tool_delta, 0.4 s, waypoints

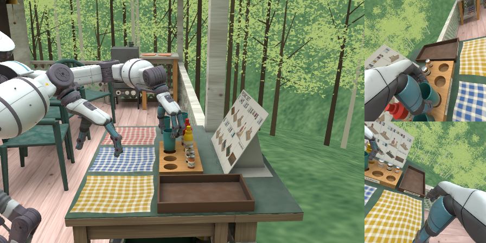R -272 435 1043, 0 100 0, 97 0 -26, 119, tips 21 -14 152, 30 130 154, 6 130 155. L -51 501 1380, -2 100 2, -74 -3 68, 49, tips 21 -23 153, 33 -92 155, 9 -93 154. Base. Camera 633, 0 31 95, 100 -1 0

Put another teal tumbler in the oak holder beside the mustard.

R500500500 L499500504500500500485t501484497i499507499m499509498 B500500500
